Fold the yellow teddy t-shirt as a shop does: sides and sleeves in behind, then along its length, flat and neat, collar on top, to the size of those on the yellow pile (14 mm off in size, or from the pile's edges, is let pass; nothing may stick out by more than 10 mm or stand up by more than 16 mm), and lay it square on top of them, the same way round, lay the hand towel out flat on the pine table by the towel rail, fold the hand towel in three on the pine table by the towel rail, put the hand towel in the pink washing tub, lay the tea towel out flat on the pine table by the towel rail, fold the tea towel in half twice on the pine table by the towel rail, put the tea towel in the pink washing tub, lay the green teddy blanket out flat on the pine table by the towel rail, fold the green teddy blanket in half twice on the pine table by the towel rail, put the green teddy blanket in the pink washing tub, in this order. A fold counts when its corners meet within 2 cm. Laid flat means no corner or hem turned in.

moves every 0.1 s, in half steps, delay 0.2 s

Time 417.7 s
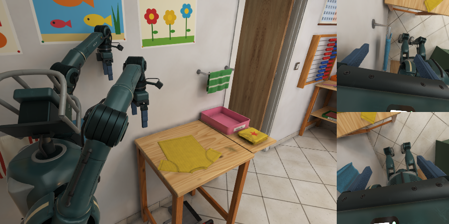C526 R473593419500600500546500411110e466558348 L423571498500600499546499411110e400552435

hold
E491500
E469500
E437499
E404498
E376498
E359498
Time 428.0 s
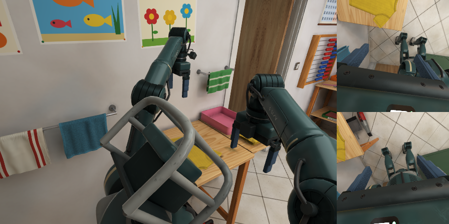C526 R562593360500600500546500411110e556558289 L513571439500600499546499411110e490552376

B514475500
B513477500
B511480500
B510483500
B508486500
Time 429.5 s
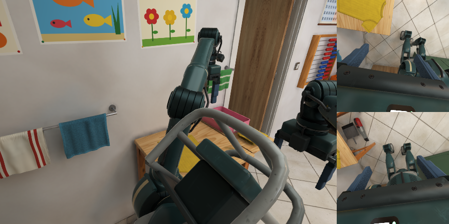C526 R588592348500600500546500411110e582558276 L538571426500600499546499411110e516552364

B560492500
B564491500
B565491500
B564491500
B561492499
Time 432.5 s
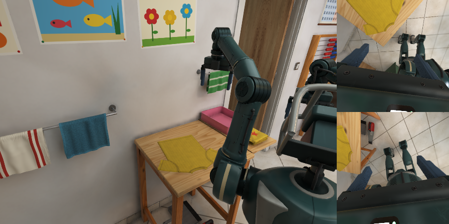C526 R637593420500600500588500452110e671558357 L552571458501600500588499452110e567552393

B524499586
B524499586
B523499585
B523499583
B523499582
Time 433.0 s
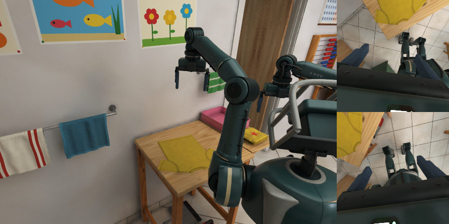C526 R616593440500600500598499482110e668558391 L524571449501600500598499482110e559552392

B522499580
B521498578
B521498574
B520499571
B519499567
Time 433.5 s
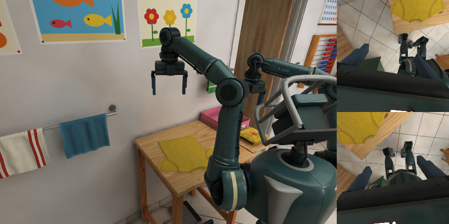C526 R591593452501600500599499512110e656558421 L501571432501600500599499512110e551552389

B517499562
B516499557
B514499552
B513499547
B511499541
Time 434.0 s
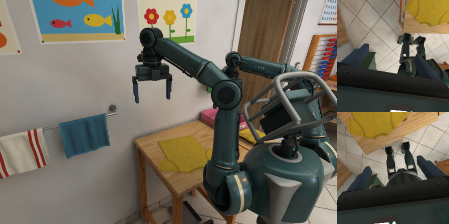C526 R569593455501600500593499536110e640558441 L486571415501600500593499536110e546552385

B510499535
B508499529
B506499522
B504499515
B502500509
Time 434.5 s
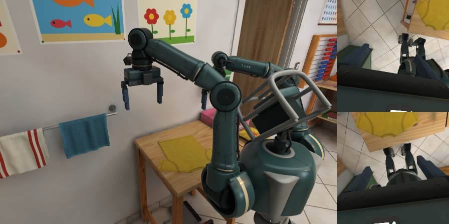C526 R556593455501600500587499550110e628558451 L480571402501600500587499549110e543552382

hold
hold
hold
hold
hold
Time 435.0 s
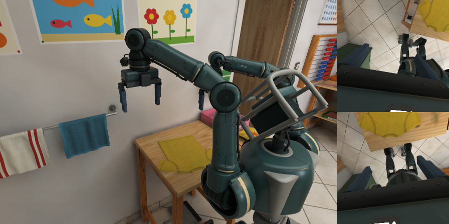C526 R553593454501600500585500552110e625558453 L479571399501600500585499552110e543552381

hold
hold
R498502499497502501500
R491504495492504505500
R486506489488506509500
R482510484484508511500
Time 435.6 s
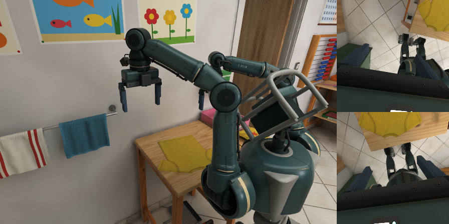C526 R553593454500600499586501551110e626558453 L479571400501600500585499552110e543552381

R476510481477512514500
R471508475471516517500
R466506470464520518500
R461500467458526519500
R458492465449530518500
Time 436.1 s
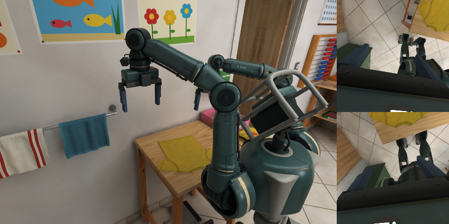C526 R547595449486597479589521539110e627560458 L479571400501600500585499552110e543552381

R458480465442534519500
R458470470434540516500
R458458477426544511500
R458446489417548506500e522544556
R459436506410550502500
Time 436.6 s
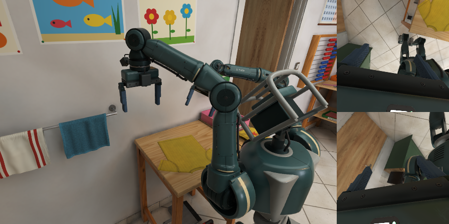C526 R536590440459571443589544491110e631567469 L479571400501600500585499552110e543552381

R463432527404550496500
R467432550397552489500
R471436576390552485500
R476444602387550483500e533562546
R480460626384548479500e533562541
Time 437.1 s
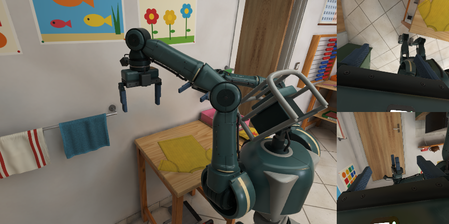C526 R526573446429514431569501428110e638578482 L479571400501600500585499552110e543552381

R486480646382548478500e533558534
R495502658381548477500
R507528663378546478500
R518556663379544480500
R530584659381544480500
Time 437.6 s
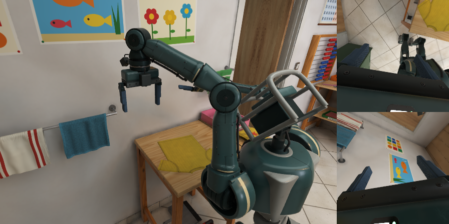C526 R522566483405478478529415456110e647593492 L479571400501600500585499552110e543552381

R539604648383546481500e532544512
R549618632387550483500
R556628620393552484500
R563634608402554485500
R570634594408558486500
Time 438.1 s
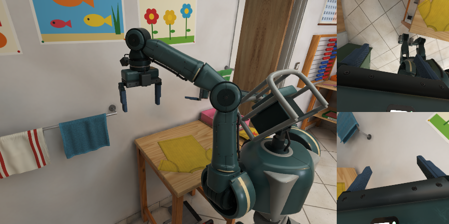C526 R531592523406504534515416552110e655606496 L479571400501600500585499552110e543551381

R577632574415560486500
R582626557421562487500e502526504
R586618540428562487500e502528504
R586610524436560487500e502528504
R584598511443558486500e503520502
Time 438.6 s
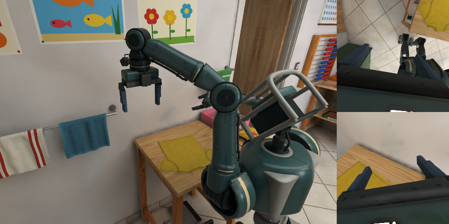C526 R551627544435553554548473583110e658615498 L479571400501600500585499552110e543552381

R582590500448554485500e502516501
R579578494455552485500e504518500
R573564488460548485500e504520500
R566552484466542486500e504516500
R557546483472536485500e499514502
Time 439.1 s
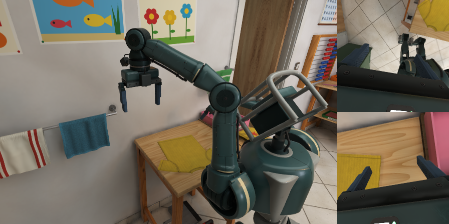C526 R575654546472586542586503551110e660622498 L479571400501600500585499552110e542552381

R550536483476532486500
R540528484481526489500
R532520486486520492500
R522514490490514494500
R516508493493508496500
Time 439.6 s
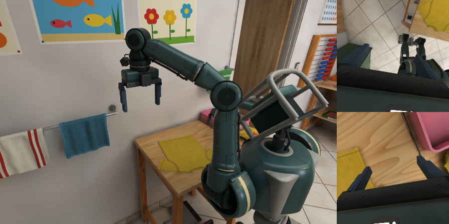C526 R587663541491596528597501526110e660624498 L479571400501600500585499552110e543551381

R507504497497504498500
hold
hold
hold
L498500499
L496502495497498501500
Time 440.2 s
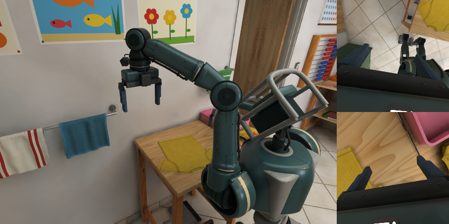C526 R589664541494597525598500521110e661624498 L479571400501600500585499552110e543551381

L494504491495498501500
L490506489492498502500
L486508485491496504500
L484510481488494504500e495510516
L482510475484494504500e495512520
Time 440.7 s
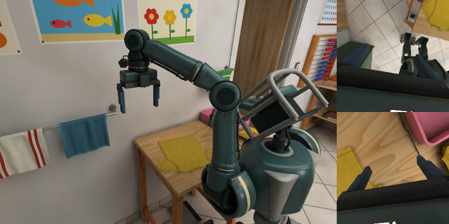C526 R589664541494597525598500521110e661624498 L477572398500600496585503553110e543551382

L480510471481494505500e494510522
L479508466478492505500e495506523
L479508462475492506500e496508526
L479504457473492507500e497510528
L480502453471492506500e495512532
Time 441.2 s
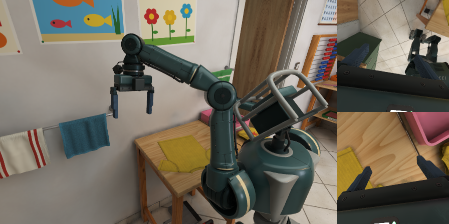C526 R589664541494597525598500522110e660625498 L472575390496598479581516557110e541553387

L483498447466492505500e494514534
L488492443463492503500e493516535
L492484444460490504500e493518538
L496478441458490503500e493520538
L500470442455490501500e492522540
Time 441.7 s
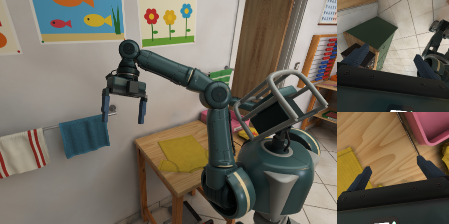C526 R589664541494597525598500522110e660625498 L468574376495586450575536555110e540557395

L507464446454490498500e493526543
L514458450455490496500e493528543
R500500500 L518454455457490497500e493530543
L522450464458490496500e493532543
L525452471462490493500e491534541
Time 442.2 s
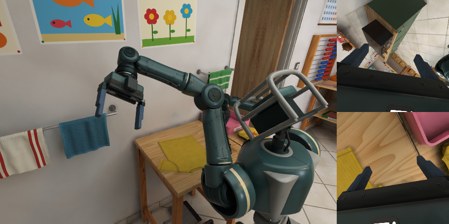C526 R589664541494597525598500522110e660625498 L469564361501560420571556542110e538563406

L525456478466490494500e490536540
L526464483472492497500e490538540
L523470488476494497500e489540538
L520476494482496499500e485542536
L516482496486498503500e484544535
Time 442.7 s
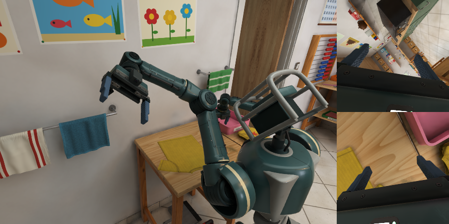C526 R589664541494597525598500522110e660625498 L476553354510532406571564529110e535572417

L515488498489502507500e485546533
L513490501491504511500e484546530
L512488507492508514500e484548530
L512484512489510514500e485552528
L515478518485512517500e486554527
